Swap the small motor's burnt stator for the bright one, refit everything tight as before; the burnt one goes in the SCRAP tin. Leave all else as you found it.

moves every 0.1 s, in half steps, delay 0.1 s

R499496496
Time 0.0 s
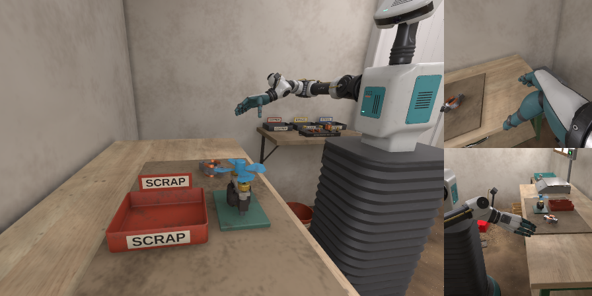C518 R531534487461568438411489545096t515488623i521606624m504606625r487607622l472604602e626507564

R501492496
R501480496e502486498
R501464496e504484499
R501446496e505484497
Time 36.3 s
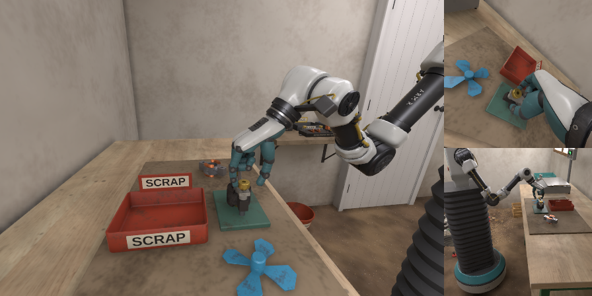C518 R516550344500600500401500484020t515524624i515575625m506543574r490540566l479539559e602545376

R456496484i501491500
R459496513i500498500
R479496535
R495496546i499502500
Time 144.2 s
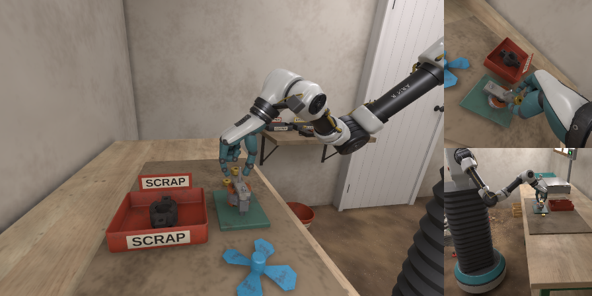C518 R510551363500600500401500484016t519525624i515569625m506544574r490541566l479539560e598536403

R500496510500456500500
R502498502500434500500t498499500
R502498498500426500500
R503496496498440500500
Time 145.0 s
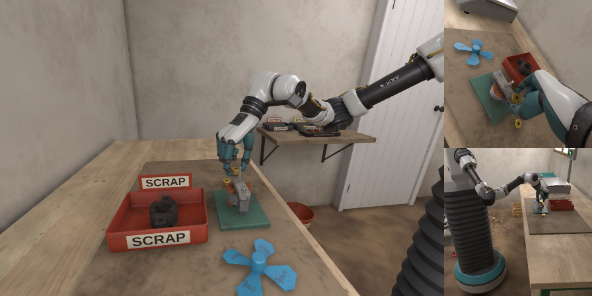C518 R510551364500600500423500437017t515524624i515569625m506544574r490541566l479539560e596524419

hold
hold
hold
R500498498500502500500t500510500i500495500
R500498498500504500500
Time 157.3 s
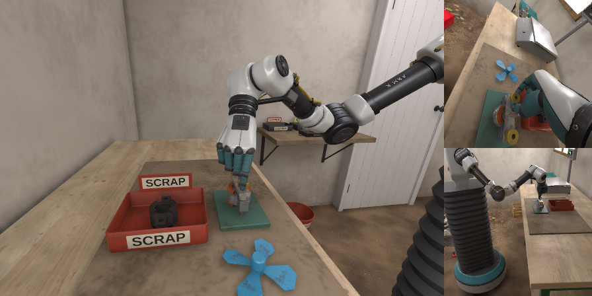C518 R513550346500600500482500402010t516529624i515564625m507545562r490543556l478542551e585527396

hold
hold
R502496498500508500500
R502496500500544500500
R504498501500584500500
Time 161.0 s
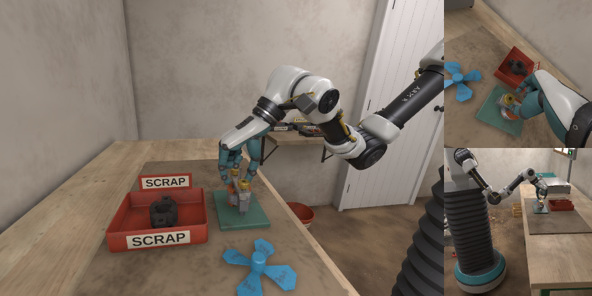C518 R510550347500600500401500484019t511522624i515569625m506543574r490541566l479539560e597542379

R513496454
R530498471t507506500
R545498496t504506499
R534498523t501502500
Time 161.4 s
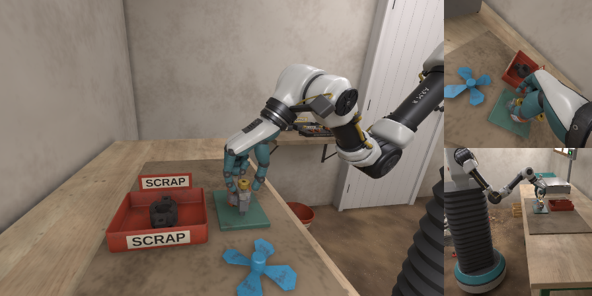C518 R515550341500600500401500484017t516524624i515570625m506543574r490541566l479539560e601544373

R511496539t499500500
R498496544
R494498546
R477498526i500493499
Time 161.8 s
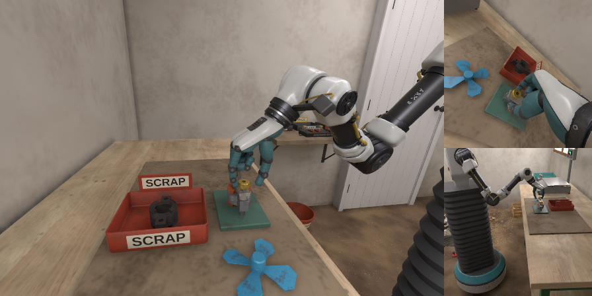C518 R515550349500600500401500484019t515524624i515573626m506543574r490541566l479539560e601543384

R459496502
R470494476i500499500
R493496460
R509498453
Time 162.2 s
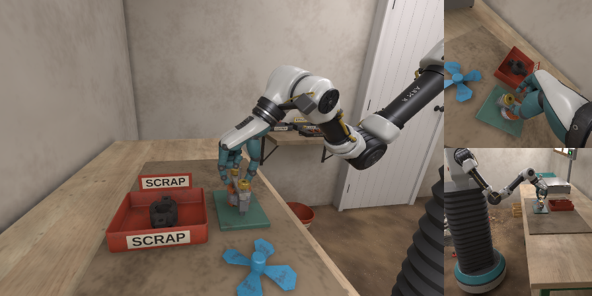C518 R510550347500600500401500484019t511522624i515570625m506543574r490541566l479539560e597542379

R513496454
R530496471t507506500
R543498496t505506499
R535500521t501501500
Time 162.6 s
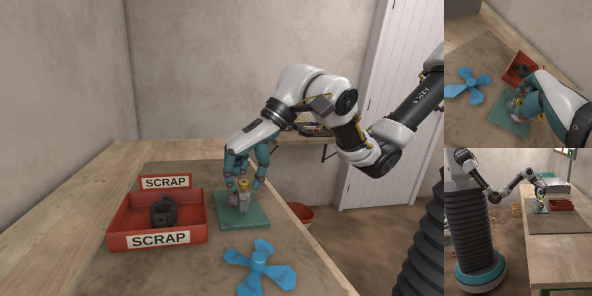C518 R515550341500600500401500484017t516524624i515570625m506543574r490541566l479539560e601544373

R511496537
R498496544
R493498548
R476498528t499500500i499493499
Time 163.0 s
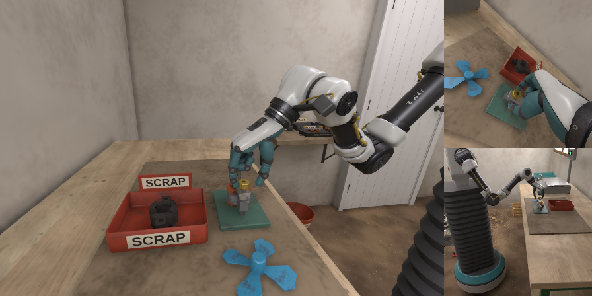C518 R515550349500600500401500484019t516524625i515573626m506543574r490541566l479539560e601543384

R461494503
R470494476i500499500
R493496460
R507498452
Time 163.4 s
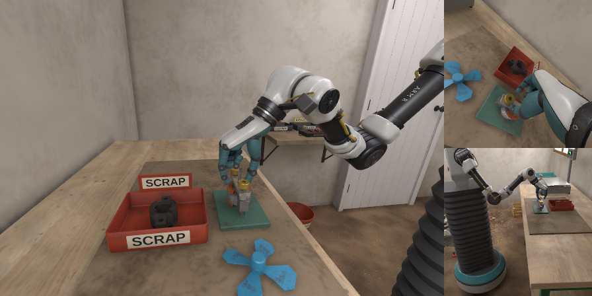C518 R510550347500600500401500484019t511522625i515570625m506543574r490541566l479539560e597542379

R513496454
R530498471t507506500
R543498496
R535500521t501501500
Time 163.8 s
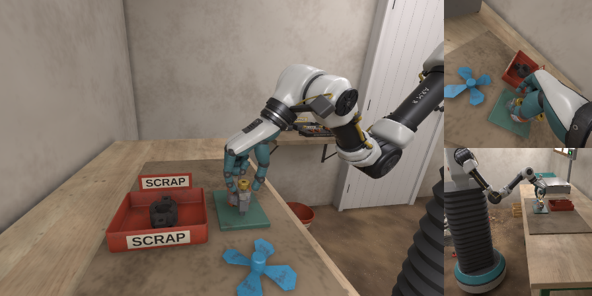C518 R515550341500600500401500484017t516524625i515570625m506543574r490541566l479539560e601544373

R511496537
R498496544
R493498548
R476498528t499500500i499493499
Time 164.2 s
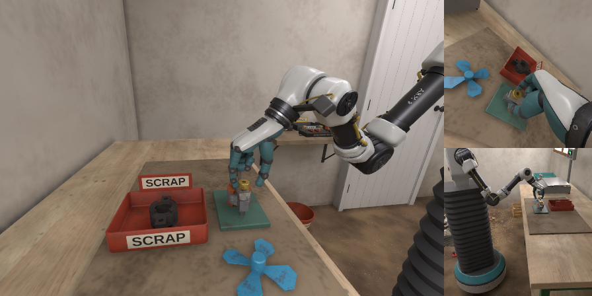C518 R515551349500600500401500484019t516524625i515573626m506543574r490541566l479539560e601543384

R461496503
R470494476i500499500
R493496460
R507496452
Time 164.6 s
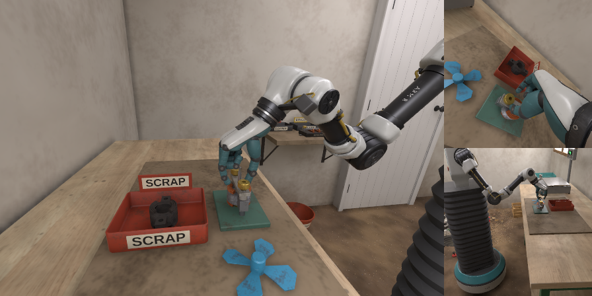C518 R510550347500600500401500484019t511522625i515570625m506543574r490541566l479539560e597542379

R513496454
R530498471t507506499
R545498496
R535498521t501501500
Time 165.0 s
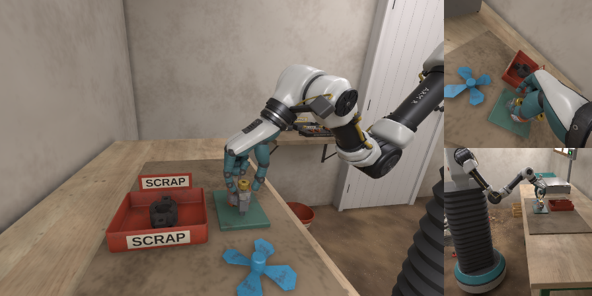C518 R515550341500600500401500484017t516525624i515570626m506543574r490541566l479539560e601544374

R509496536
R496496544t499499500
R497498548
R502498533i499494499
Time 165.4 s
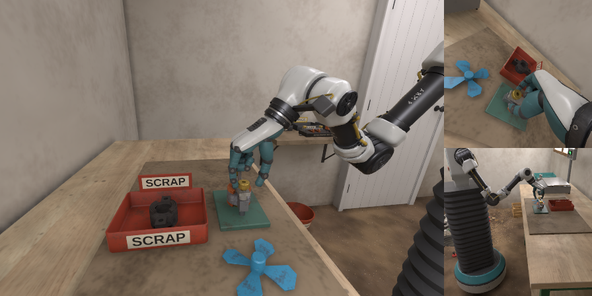C518 R515550349500600500401500484019t515524624i515573626m506543574r490541566l479539560e601543384

Ri500495499
Ri500499500
hold
hold
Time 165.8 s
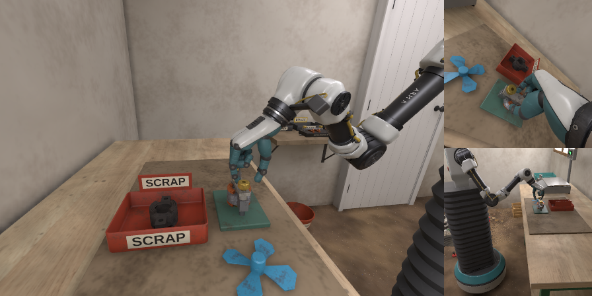C518 R516550351500600500401500484017t515524624i515570626m506543574r490541566l479539560e601543386

hold
hold
R502498500
R500498500
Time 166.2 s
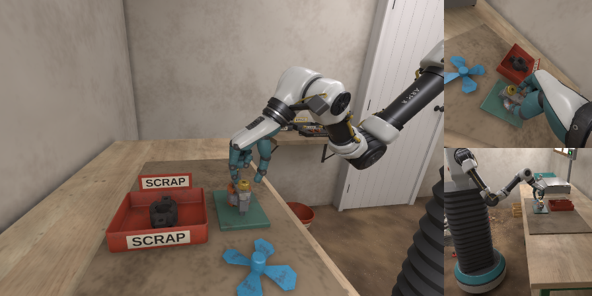C518 R515551351500600500401500484017t515524624i515570626m506543574r490541566l479539560e601543387

hold
hold
hold
R477496494
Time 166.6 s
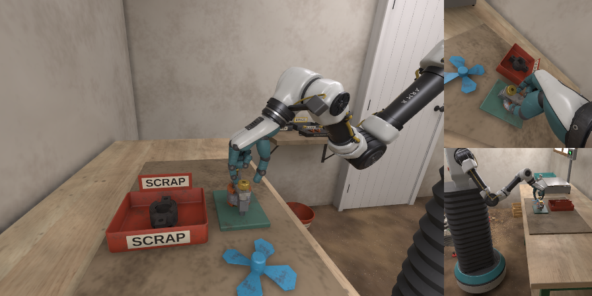C518 R515551351500600500401500484017t515524624i515570626m506543574r490541566l479539560e601543387

R453496489
R464496475
R491496462
R508496455
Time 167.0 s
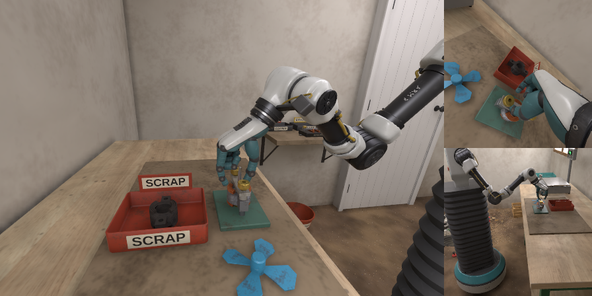C518 R509551347500600500401500484020t509521624i515570626m506543574r490541566l479539560e597541379

R515496452
R535496466t510508501
R551498489t509510500
R539500520t503504500
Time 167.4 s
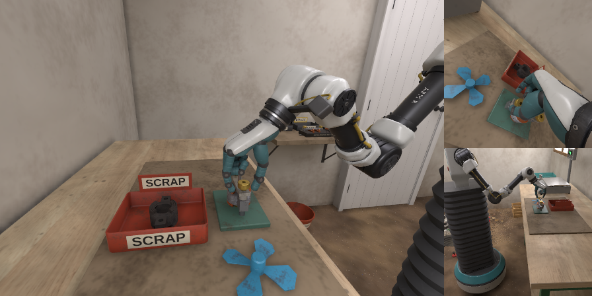C518 R515551341500600500401500484017t516524625i515570626m506543574r490541566l479539560e601544373

R513498539t499500500
R497494546
R493498548
R474498528t499499500i499493499
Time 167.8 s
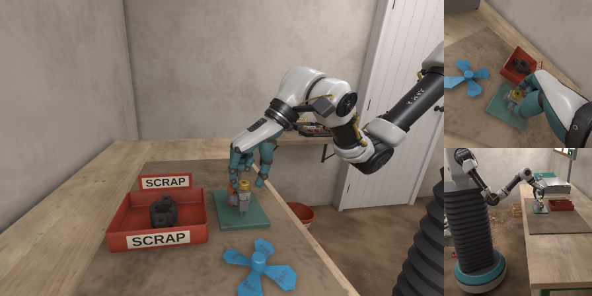C518 R515551349500600500401500484018t516525625i515573626m506543574r490541566l479539560e601543384

R455496502
R464494475i500499500
R490496457
R507498452i500501500
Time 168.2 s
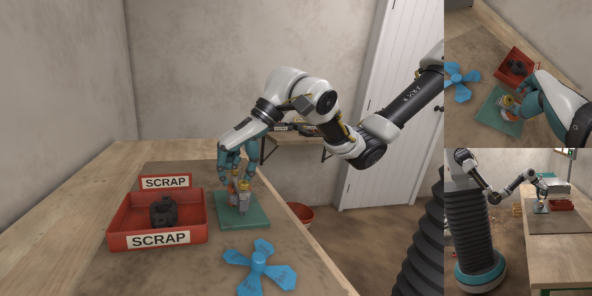C518 R509551347500600500401500484020t509521625i515569626m506543574r490541566l479539560e597541379

R515496452t506503500
R534496470t511508500
R550496493t509510499
R539500521t502503499
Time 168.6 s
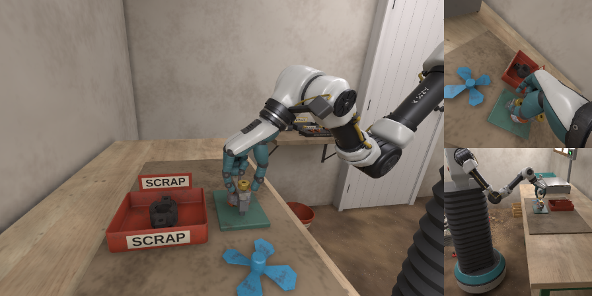C518 R515551341500600500401500484017t517525625i515570626m506543574r490541566l479539560e601544373

R513498537t499499500
R498496544t498498500
R492498545t498499500i499496499
R472498527i500493499
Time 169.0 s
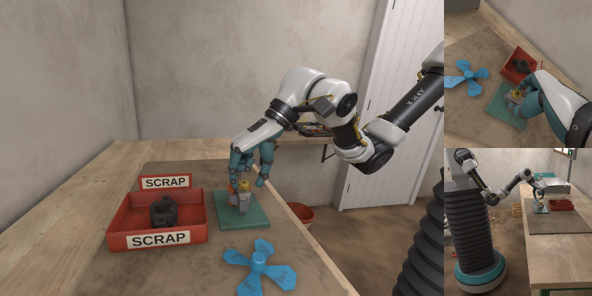C518 R515551349500600500401500484019t516524624i515573626m506543574r490541566l479539560e601543384

R455496502
R466496475i500499500
R491496460
R507496452
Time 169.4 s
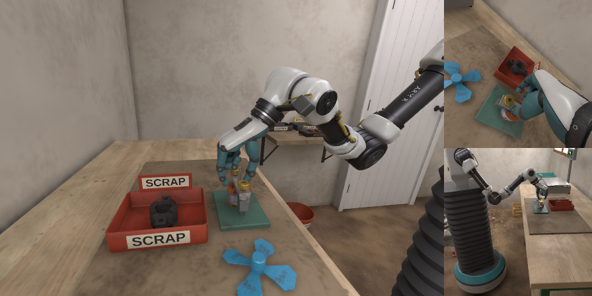C518 R509551347500600500401500484019t509522624i515570625m506543574r490541566l479539560e597541379

R513496454t507502500
R533496467t511507500
R550498493t509510500
R539500520t502503500
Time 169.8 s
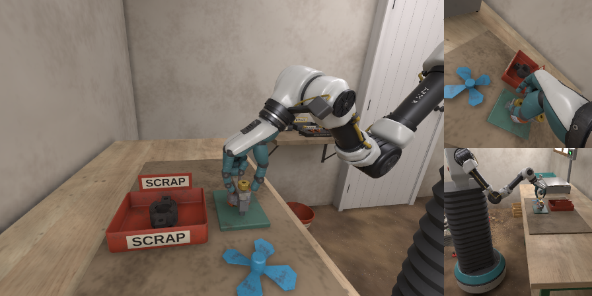C518 R515551341500600500401500484017t517524624i515570625m506543574r490541566l479539560e601544373

R513498537t498500500
R497494546
R493496548t498499500
R474498528i500493499
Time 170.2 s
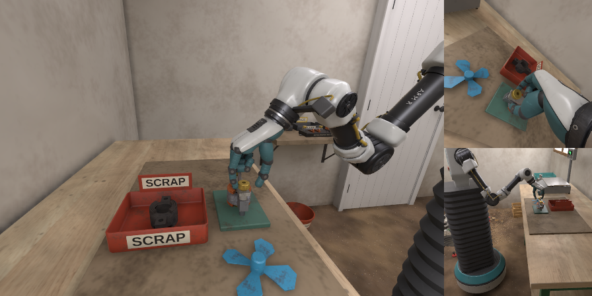C518 R515551349500600500401500484018t515524624i515573626m506543574r490541566l479539560e601543384

R455496502
R464496475i500499500
R490496457
R507498452
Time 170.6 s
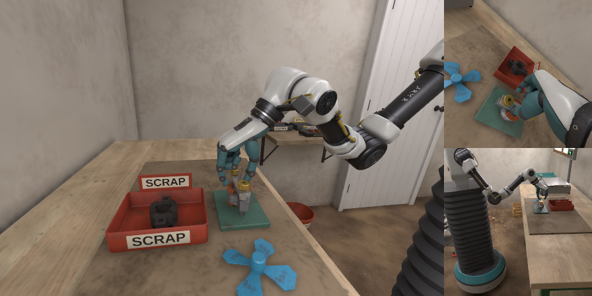C518 R509551347500600500401500484020t509522624i515570625m506543574r490541566l479539560e597541379

R515496454t507503500
R534496470t511507500
R550498491t509510500
R539500520t502503500
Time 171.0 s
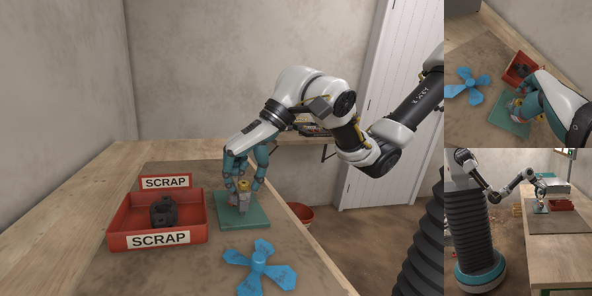C518 R515551341500600500401500484017t517524624i515570625m506543574r490541566l479539560e601544373

R511496537t499500500
R495496546t498499500
R493498548t498499500
R474498528
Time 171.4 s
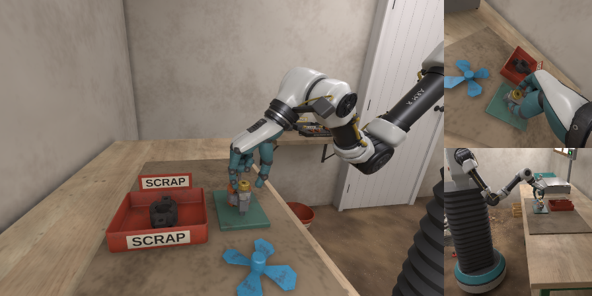C518 R515551349500600500401500484018t516524624i515573626m506543574r490541566l479539560e601543384

R455494502i500496499
R464496475i500499500
R491496460
R507498452
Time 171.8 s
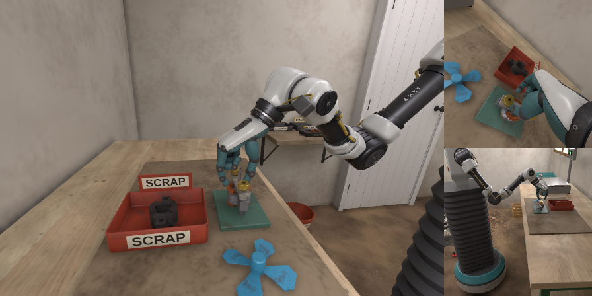C518 R509551347500600500401500484019t509522624i515570625m506543574r490541566l479539560e597541379

R513496454t507502500
R533498467t511507500
R550498493t509510499
R539500521t501503500
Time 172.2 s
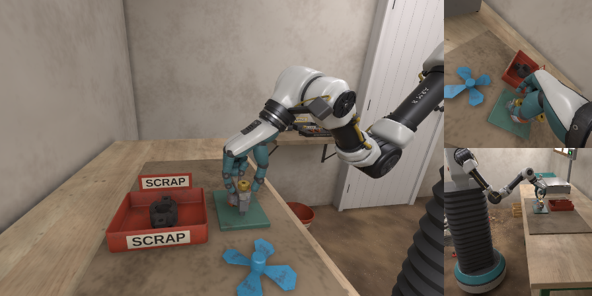C518 R515551341500600500401500484017t517524624i515570626m506543574r490541566l479539560e601544373

R513496539t498500500
R498494544
R497496546
R502496531i499493499
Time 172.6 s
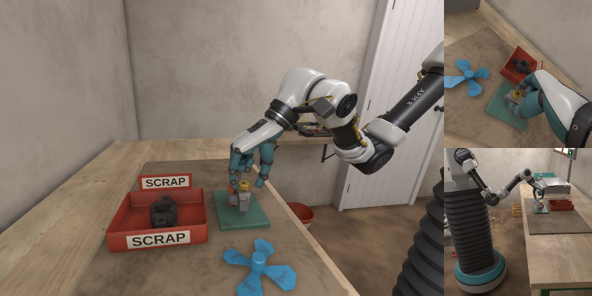C518 R515551349500600500401500484019t516524624i515573626m506543574r490541566l479539560e601544384

R504496511i500494499
Ri500499500
hold
Ri500501500
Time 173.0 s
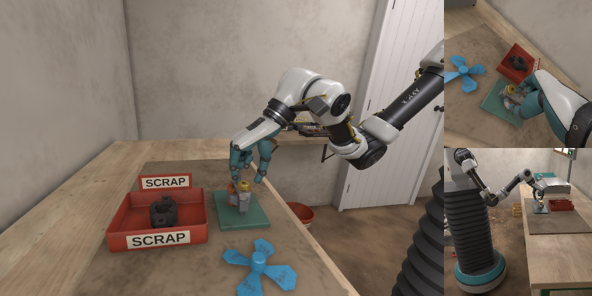C518 R516551351500600500401500484017t515524624i515569626m506543574r490541566l479539560e601543386

hold
R498498500
R474498497
R455496490
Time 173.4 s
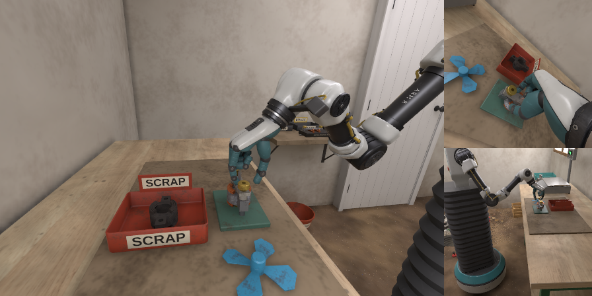C518 R514551351500600500401500484017t515524624i515570625m506543574r490541566l479539560e600543386

R466496475502500500500
R493496462
R508496455
R513496454t506503500
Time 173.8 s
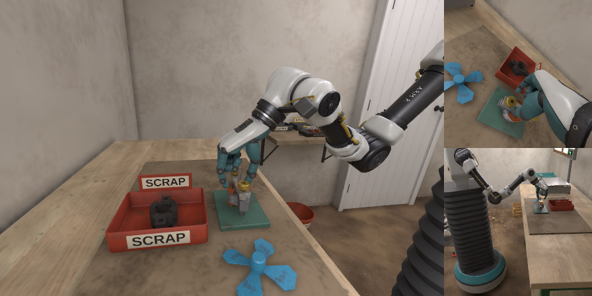C518 R510551345500600501401500484023t508518624i515570625m506543574r490541566l479539560e597542376

R533498467t509507500
R548498493t508509499
R539498521t502503500
R511496539t499500500
